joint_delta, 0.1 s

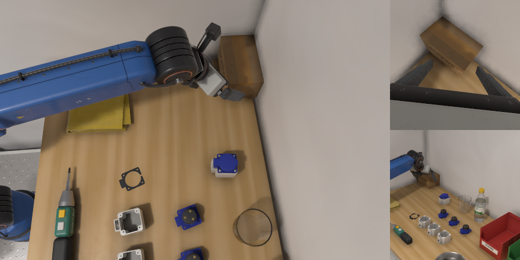R joints -13 17 71 13 57 -22, 1092 172 78, 51 31 -80, 53 -85 1, 128. Camera 955 -235 725, 6 37 -93, 100 -9 3

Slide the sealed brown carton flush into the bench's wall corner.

R513473499504532494500
